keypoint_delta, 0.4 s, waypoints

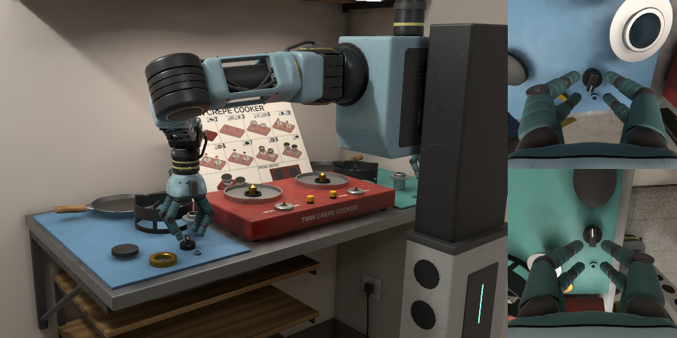R 535 395 1600, 0 100 0, 58 0 -82, 23, tips 19 -20 131, 19 20 131, -19 20 131, -19 -20 131. L -146 413 1147, 0 100 0, 88 0 47, 33, tips 19 25 131, 19 -25 131, -19 -25 131, -19 25 131. Base. Camera 464, 0 23 97, 100 -1 0

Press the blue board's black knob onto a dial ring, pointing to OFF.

R500500500497500504503500496t500500500i500499500m500500500r500501500 L501528500492499497505499503t500497500i500502500m500503499r500499500 B500500500
